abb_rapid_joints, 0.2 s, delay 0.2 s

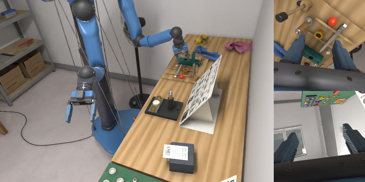R joints 63 -6 131 -8 -61 7, 279 -656 1107, 31 -85 -42, 94 34 0, 94. L joints -13 10 107 -17 -109 117, 507 180 958, 17 24 -95, -92 -32 -25, 58. Torso joints 749. Base. Camera 802 -1102 1717, -37 70 -61, 91 40 -10
T_ROB_R: MoveAbsJ [62.6,-5.5,131.0,-7.6,-60.9,7.0], vmax, fine, tool0;
T_ROB_R: g_MoveTo 94.0;
T_ROB_L: MoveAbsJ [-13.0,9.8,107.0,-17.0,-109.1,116.8], vmax, fine, tool0;
T_ROB_L: g_MoveTo 58.1;
Set_torso [748.6];
Set_base [0.0,0.0,0.0];

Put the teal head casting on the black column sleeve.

T_ROB_R: MoveAbsJ [62.5,-5.5,131.0,-7.7,-60.9,7.0], vmax, fine, tool0;
T_ROB_L: MoveAbsJ [4.8,11.9,103.5,-9.5,-111.5,135.4], vmax, fine, tool0;
